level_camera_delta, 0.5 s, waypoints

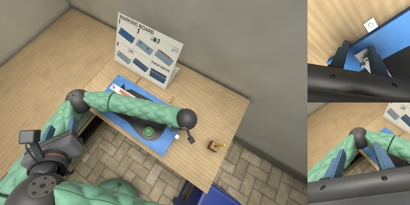R -277 400 79, -35 57 74, 90 -1 43, 55. L 123 781 136, 0 100 0, -99 0 -15, 40. Camera 820, -2 94 35, 100 2 0

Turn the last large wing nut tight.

R500500500 L482501535500490501501
